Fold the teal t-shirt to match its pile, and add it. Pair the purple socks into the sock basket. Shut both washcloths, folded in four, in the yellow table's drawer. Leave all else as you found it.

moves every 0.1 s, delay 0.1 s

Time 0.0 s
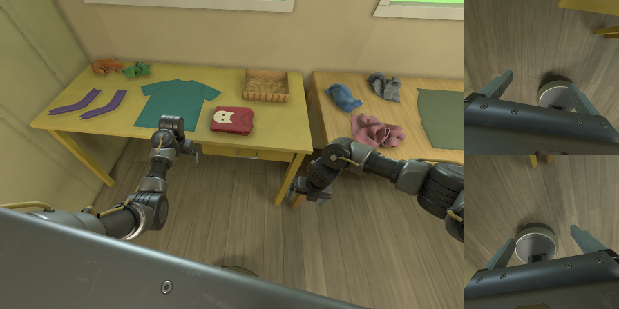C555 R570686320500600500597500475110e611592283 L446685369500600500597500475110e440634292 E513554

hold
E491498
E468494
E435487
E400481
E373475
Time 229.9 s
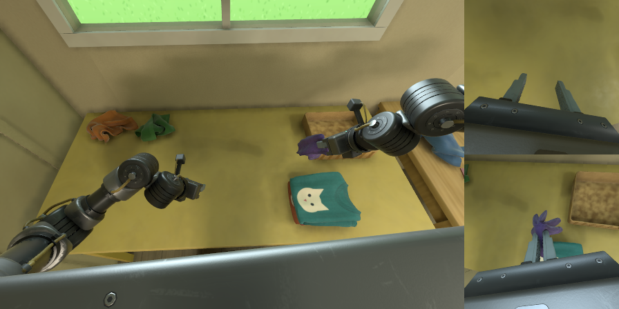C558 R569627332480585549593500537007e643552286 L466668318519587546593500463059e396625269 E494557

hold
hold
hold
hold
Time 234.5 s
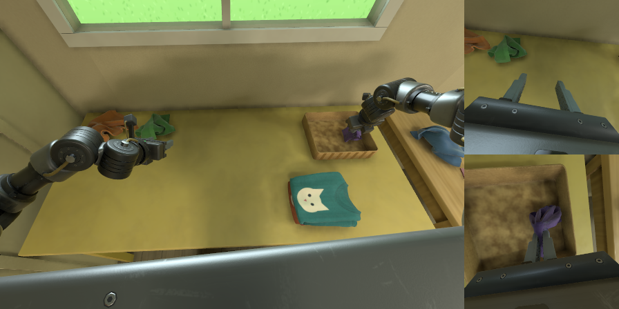C558 R633669378525592531596472506007e623571305 L440636344513567573598500482059e369601273 E494557

R485514497500500498500
R486515497500500498500
R486515497500500498500
R486516497500500498500
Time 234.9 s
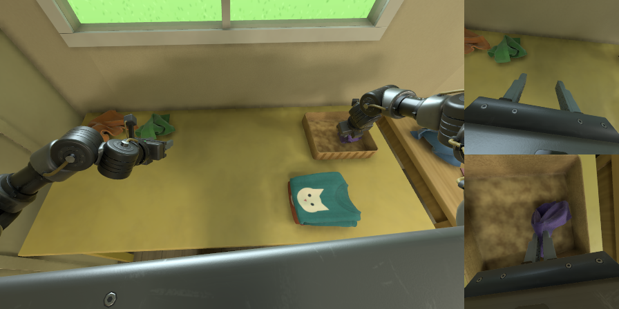C558 R627675377527591531595470506007e619574307 L440636344513567573598500482059e369601273 E494557

R487515497500500498500
R487515497500500498500
R489513497500500498500
R491509498
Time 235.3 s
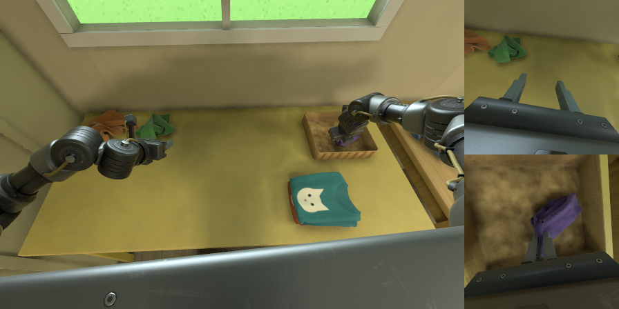C558 R621681376530590531594467506007e615579309 L440636344513567573598500482059e369601273 E494557

hold
R499501500
hold
hold
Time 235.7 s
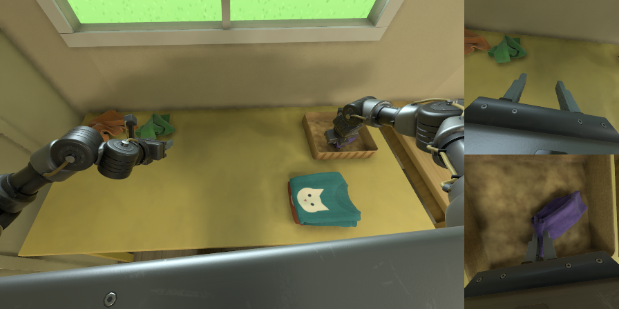C558 R619684376530590531594466506007e613580309 L440636344513567573598500482059e369601273 E494557

hold
R499500500
R498500500500500499507
R497499500
R496498500500500500515
R496498499
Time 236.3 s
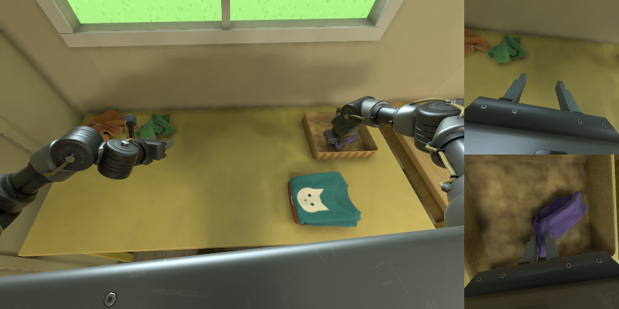C558 R618683376531590531594466506020e613581310 L440636344513567573598500482059e369601273 E494557

R496498499500500500507
R496498499
R495497500500501500505
R494494499500501501500
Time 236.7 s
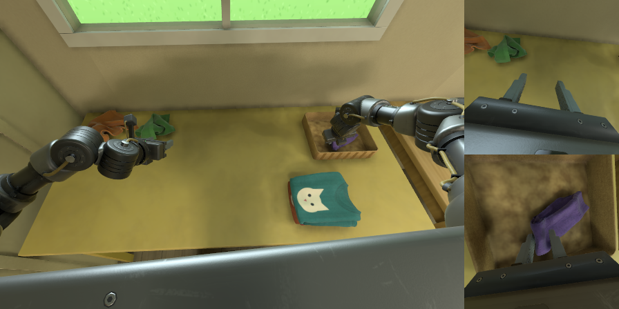C558 R616683376531590531594466506034e613580310 L440636344513567573598500482059e369601273 E494557

R492489499500500502503
R493486498e507488499
R494484498500500502500e507487500
R495484498e507488499
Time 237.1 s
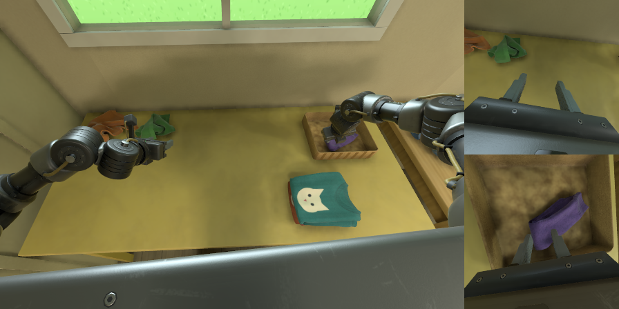C558 R614678375529590531594468506037e615577310 L440636344513567573598500482059e369601273 E494557

R495483497500500502500e509488498
R492478496502497504500
R492473493503494506503
R492469491503493507500
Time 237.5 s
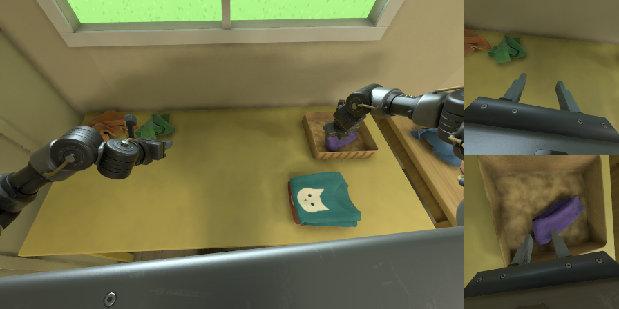C558 R611670374525591533596471507037e619572308 L440636344513567573598500482059e369601272 E494557

R493469489502494507500
R493469488502495506500
R493470488502495505500
R494475491502496504500
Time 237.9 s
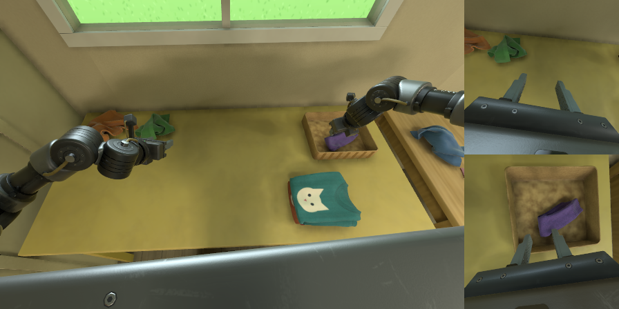C558 R608658370514591538597479514040e630565301 L440636344513567573598500482059e369601273 E494557

R496482493501497503500
R498491496501498502500
hold
hold
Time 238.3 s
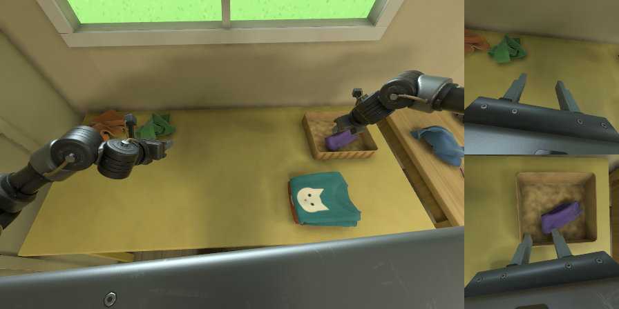C558 R606651367509591541597483518040e635561296 L440636344513567573598500482059e369601273 E494557

L500500500
hold
R496499496500499501500
R490498491501498502500e504496496
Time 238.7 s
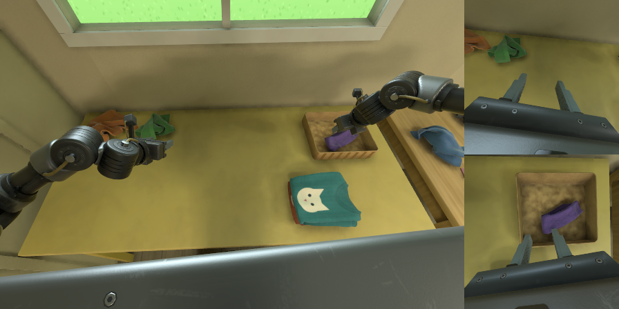C558 R606651367509591541597483518040e635561295 L440636344513567573598500482059e369601273 E494557

R481496484502495503500
R472493477504492505500
R466492472504491506500
R465492471505490507500
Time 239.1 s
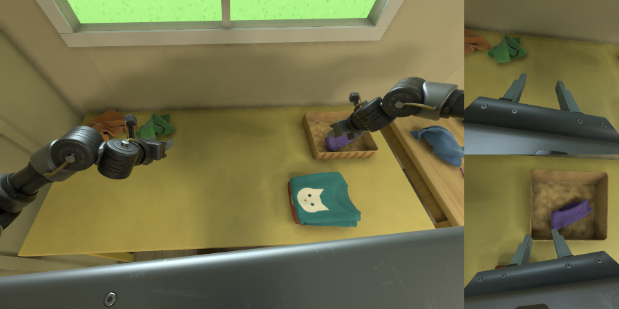C558 R598650360500590544596487525040e638560292 L440636344513567573598500482059e369601272 E494557

R465493471504490507500
R465493471504490506500
R464492471504490506500
R464492471505490507500e506501489
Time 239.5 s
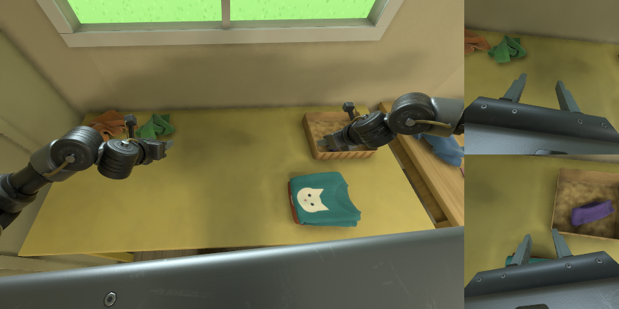C558 R583646349487586549592493537040e642561286 L440636344513567573598500482059e369601273 E494557

R464492470505490507500
R465492470504491507500
R469493473504491506500
R475495480503493505500
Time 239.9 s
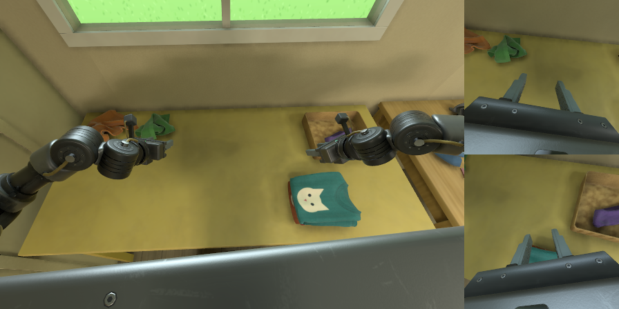C558 R569643337472581552587498549040e644562282 L440636344513567573598500482059e369601273 E494557

R484497487502495503500
R492498494
hold
hold
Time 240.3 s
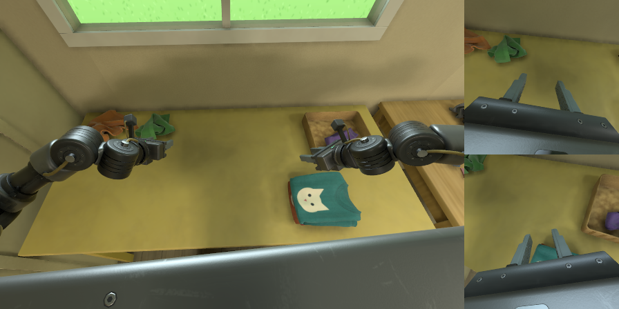C558 R563642332467579552584500554040e645564280 L440636344513567573598500482059e369601273 E494557

hold
B500500496
B500500488
B500500478
B500500469
R502500499 L502500500 B500500461
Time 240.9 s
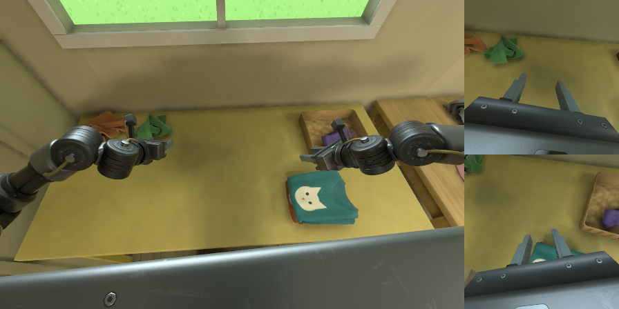C558 R563642332467579552584500554040e645564280 L440636344513567573598500482059e370601273 E494557

B500500453
B500500445
L501499500 B500500439
B500500433
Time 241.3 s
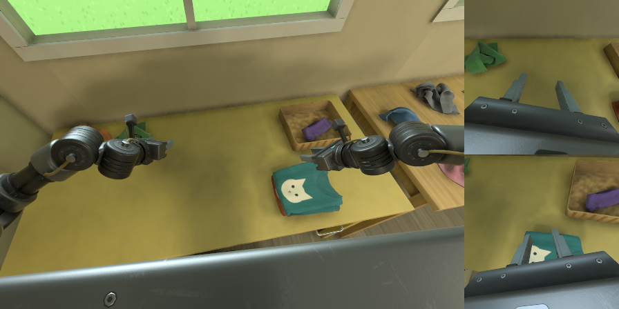C558 R563642332467579552584500554040e645564280 L440636344513567573598500482059e370601273 E494557

R501500500 B500500427
R501500500500501500500 B500500421
R501500499 L501500500 B500500418
B500500415
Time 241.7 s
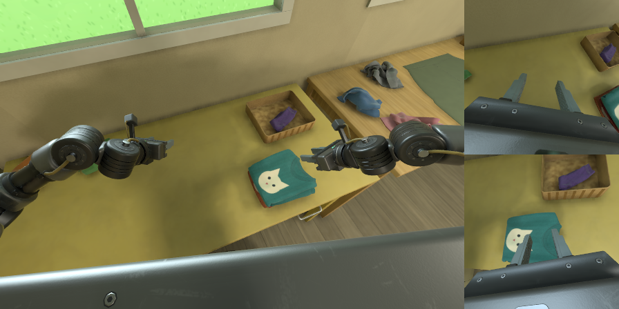C558 R564642332467579552584500554040e645564279 L441636344513567573598500482059e370601273 E494557

B500500413
B500500413
B500500412
B500500413
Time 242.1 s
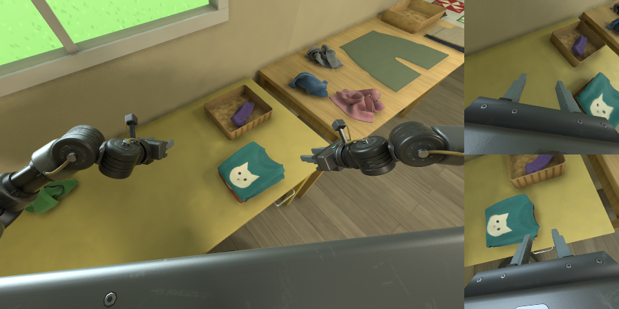C558 R563642332467579552585500553040e645564279 L441636344513567573598500482059e370601273 E494557

B500500415
B500500418
B500500423
B500500427
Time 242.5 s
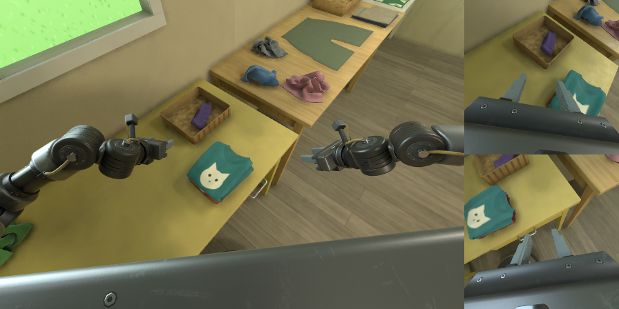C558 R563642332467579552585500553040e645564279 L441636344513567573598500482059e370601273 E494557

B500500433
B500500439
B500500445
L499500499 B500500454
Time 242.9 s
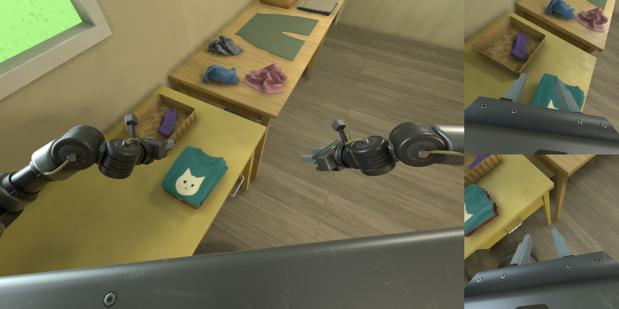C558 R563642332467579552585500553040e645564279 L441636344513567573598500482059e370601273 E494557

R499500500 B500500462
B500500471
R498499501 B500500479
L498500500 B500500488
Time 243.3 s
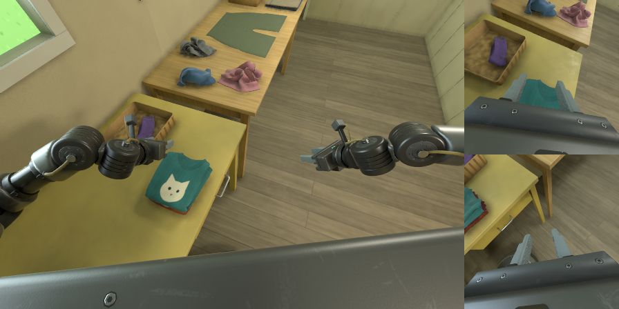C558 R563642332467579552585500553040e645564280 L440636344513567573598500482059e370601273 E494557

R499500501500499500500
hold
hold
hold
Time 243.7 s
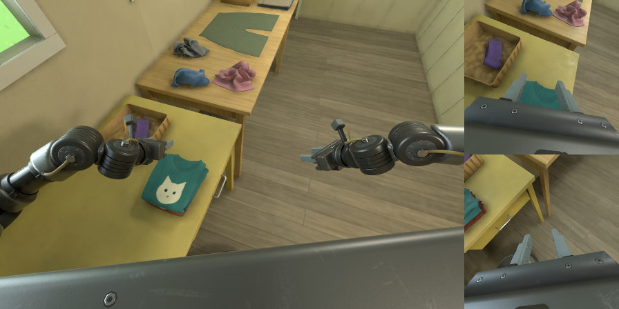C558 R563642332467579552584500554040e645564280 L440636344513567573598500482059e369601273 E494557

hold
R500502500 L500502500
R500507500e500507500 L500507500e500507500
R500515500e500516500 L500515500e500516501
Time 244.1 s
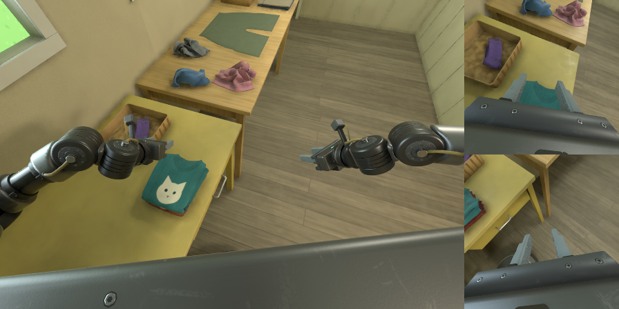C558 R563642332467579552584500554040e645564280 L440637344513567573598500482059e369601273 E494557

R500524500e500523500 L500524500e500524499
R500528500e500526500 L500529500e499528494
R500528500e500526500 L500528500e499527494
R500524499e500524499 L500524500e500524498
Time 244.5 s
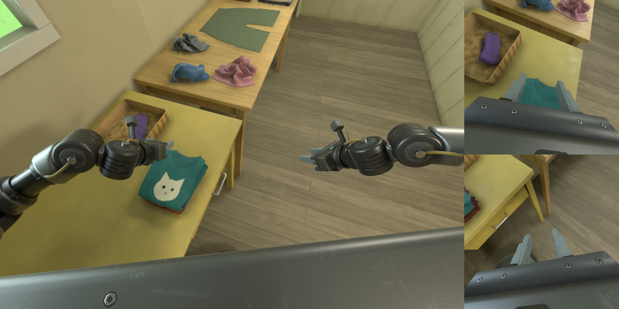C558 R563644332467579552584500554040e645564280 L440638344513567573598500482059e369601271 E494557

R500521500e500522500 L500521500e500522500
R500519500e500520500 L500519500e500520502
R500515500e501518500 L500515500e500516507
R500507500 Le500508507
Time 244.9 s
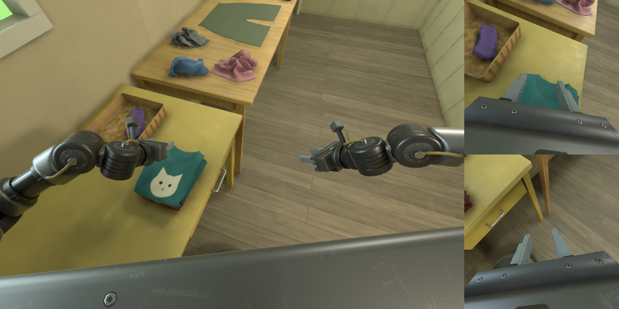C558 R563643332467579552584500554040e645564280 L440638344513567573598500482059e369602271 E494557

hold
hold
hold
hold
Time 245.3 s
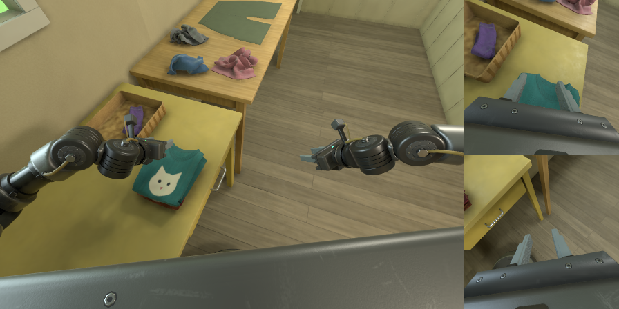C558 R563642332467579552584500554040e645564280 L440636344513567573598500482059e369601273 E494557

hold
R498503499499502502500
R495506497497504505500
R491509496495507508500
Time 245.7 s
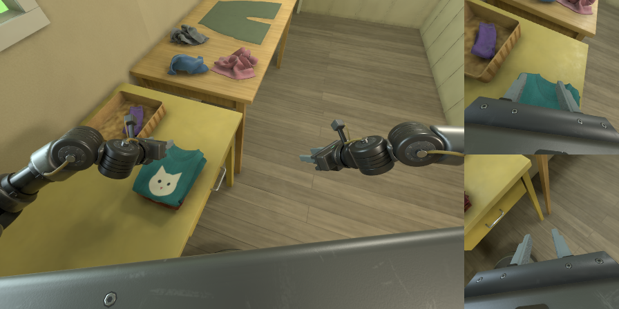C558 R563643332466579552585502552040e645564280 L440636344513567573598500482059e370601273 E494557

R489511496494509510497
R488513496494511511500
R488513495494511512500
R487512495494511512500
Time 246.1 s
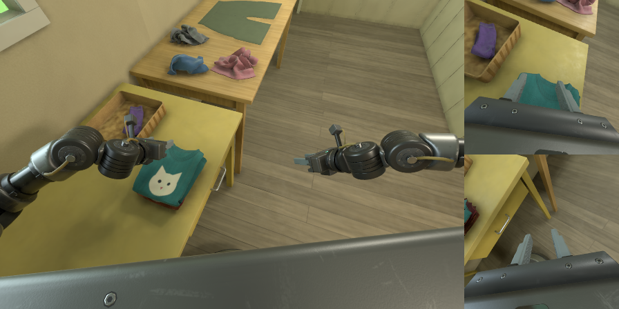C558 R558647330462578550590518540037e644568281 L440636344513567573598500482059e370601273 E494557

R488512495494510512500
R487512496494510512500
R487512496493510512500
R487511497493510512500
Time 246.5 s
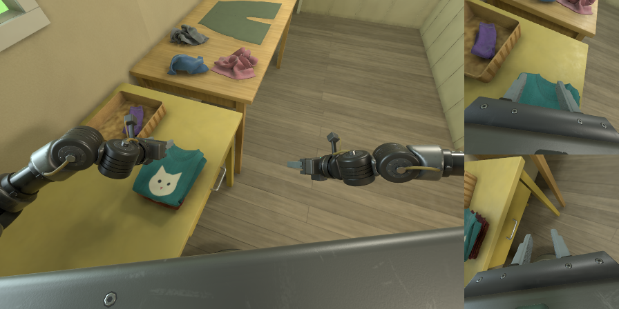C558 R553652329456575550590537525037e642573281 L440636344513567573598500482059e370601273 E494557

R488512497494511511500
R487512496494511511500
R487511496494510512500
R487511498494510512500e494512502
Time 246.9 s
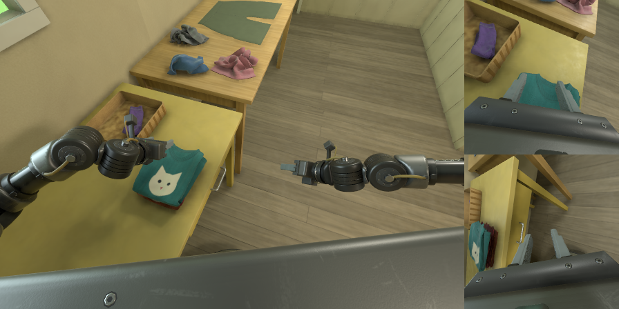C558 R548657328452572550585552507037e640579281 L440636344513567573598500482059e370601273 E494557

R487511498493510512500
R487511498493511512500
R487510497493511512497
R487510498494510511500
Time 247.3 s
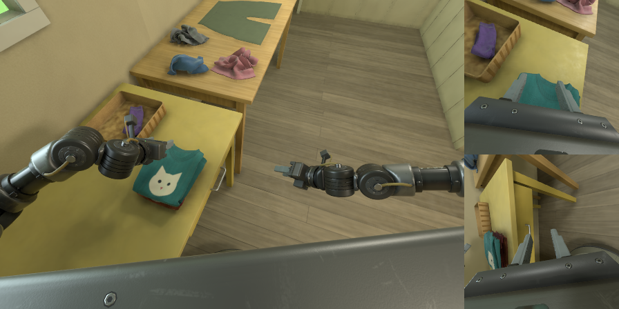C558 R542662327447568551575566490037e637585282 L440636344513567573598500482059e370601273 E494557

R487509499494510511500
R486510499494511512500
R487510499494511512500
R487509499494510512500
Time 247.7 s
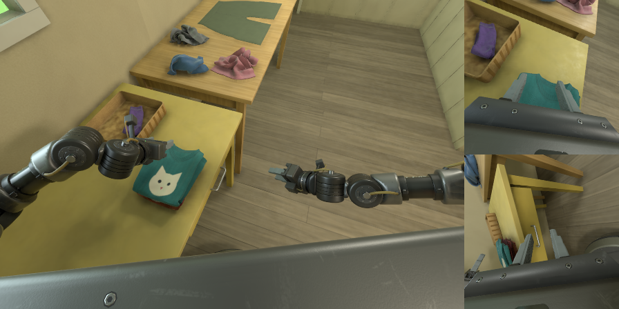C558 R537666326444564553560575474034e634592281 L440636344513567573598500482059e370601273 E494557

R487510499494510511500
R482513499495507510500
R476517499498503509497e481523503
R467521500501498508497e475526506
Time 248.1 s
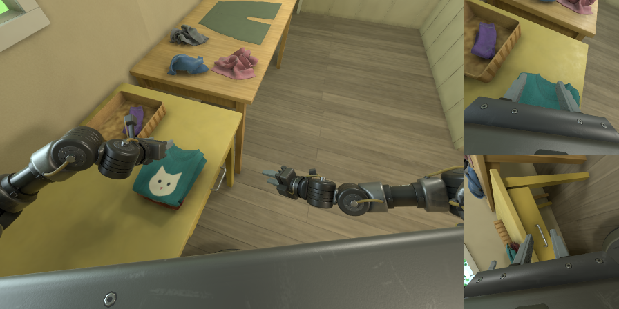C558 R530671326441559555545581462034e629600280 L440636344513567573598500482059e369601273 E494557

R461525500503495506500e469529507
R458525501504493505500e465528507
R456524502504492505500e463526507
R457523503504492505500e462524507
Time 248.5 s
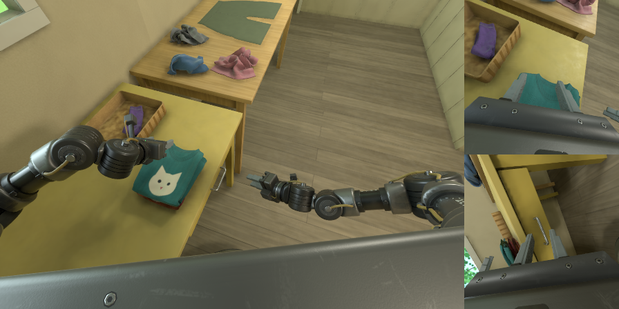C558 R515680327432551553540586468031e617610283 L440636344513567573598500482059e370601273 E494557

R457521505504493505500e461523506
R465517505503495504500e466517505
R474511505502496503500
R487506502
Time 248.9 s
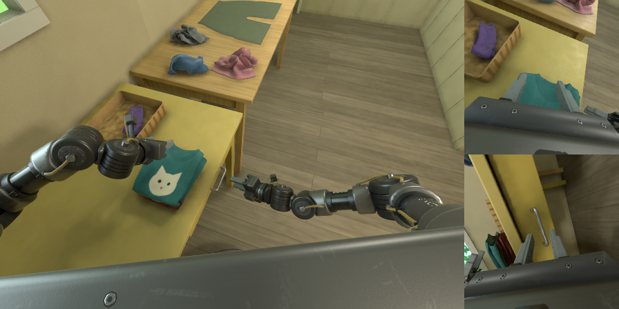C558 R499688329425544549537590476031e602620286 L440636344513567573598500482059e370601273 E494557

R495502501501499501500 L500500499
hold
hold
hold
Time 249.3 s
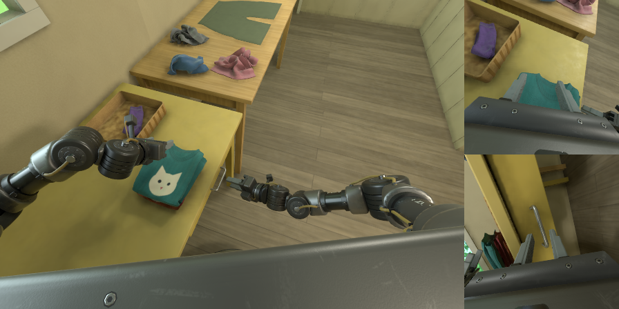C558 R497689330423542548536591478031e598621286 L440636344513567573598500482059e369601273 E494557

R494503504500500500497
R487507508
R482510511
R481510511
R481510510
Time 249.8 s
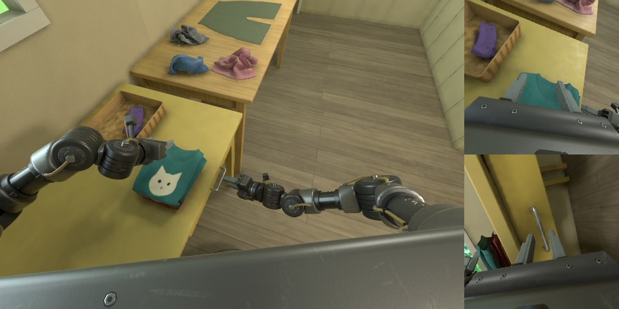C558 R492692332423542548536591478028e593623287 L440636344513567573598500482059e369601273 E494557

R484509509
R490506506
hold
hold
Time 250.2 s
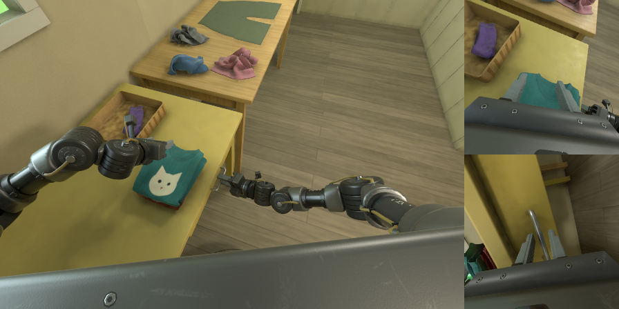C558 R486695336423542548536591478028e586625288 L440636344513567573598500482059e370601273 E494557

hold
R500500500
R500500500500500500490
hold
hold
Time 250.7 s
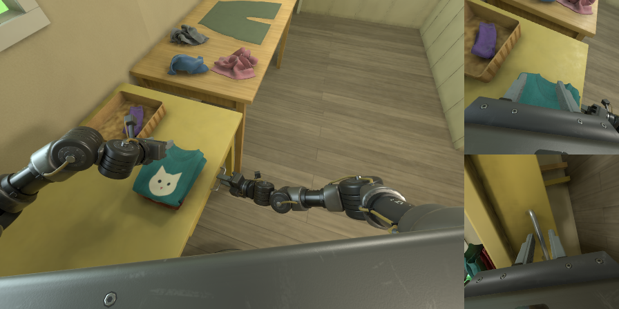C558 R486695336423542548536591478028e585625288 L440636344513567573598500482059e370601273 E494557

hold
R500500500500500500491
hold
hold
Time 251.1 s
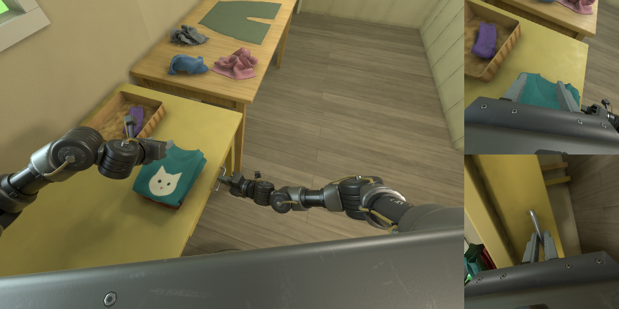C558 R486695336423542548535591478012e585625288 L440636344513567573598500482059e369601273 E494557

R500501500500500499494
R500501500499500499494
R500501500499500500494
hold
hold
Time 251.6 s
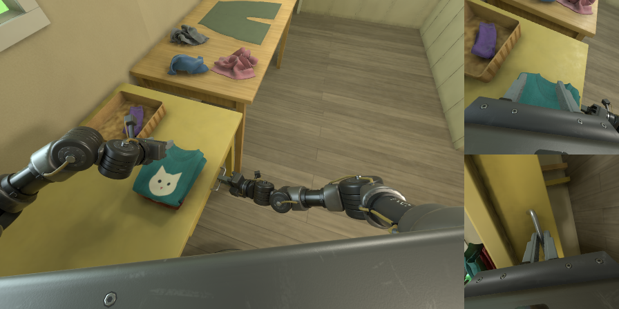C558 R486695336423542548536591479011e585625288 L440636344513567573598500482059e369601273 E494557

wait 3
R505501498
R510501496e509497501
R518501493
R526501491 L502499500
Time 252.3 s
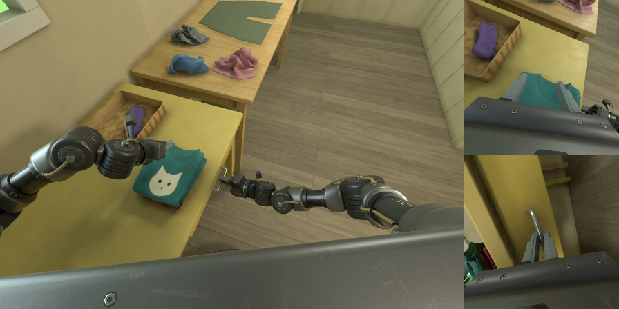C558 R488695335423542548536591479011e587625288 L440636344513567573598500482059e370601272 E494557

R530501490
R530501490
R528501490
R528501490
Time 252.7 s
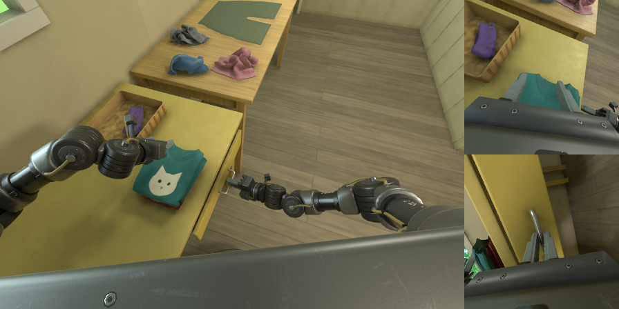C558 R497695332423542548536591479011e594624286 L440636344513567573598500482059e370601273 E494557

R528501490e521493495
R528501490
R528501490
R528501490
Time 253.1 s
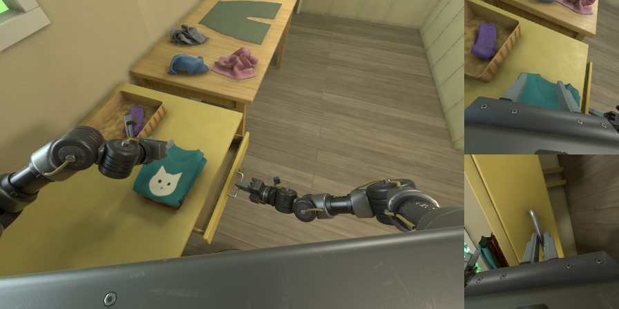C558 R506695329423542548536591479011e602622283 L441636344513567573598500482059e370601273 E494557

R528501490 L500499499
R528501490
R529501490
R529501490e519491494
